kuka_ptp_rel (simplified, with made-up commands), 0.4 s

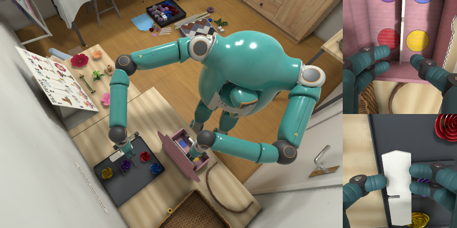R joints 59 73 -62 82 87 -76 -35, 478 -426 62, -1 1 -100, 54 84 1, 25, tips 0 -24 130, 12 19 131, -12 19 131. L joints 86 15 -72 85 74 -88 53, 405 -97 102, 6 -3 -100, -84 54 -7, 26, tips 0 22 145, 12 -21 146, -12 -21 146. Torso joints 483. Base. Camera 674 -187 1050, -43 -8 -90, -32 94 7

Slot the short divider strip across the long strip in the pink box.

R: PTP_REL {A1 1.34, A2 2.82, A3 4.71, A4 -0.07, A5 11.04, A6 -5.56, A7 -13.63}
R: GRIP(10.6)
L: PTP_REL {A1 2.09, A2 6.32, A3 3.16, A4 12.56, A5 -2.37, A6 3.83, A7 -0.25}
L: GRIP(26.1)
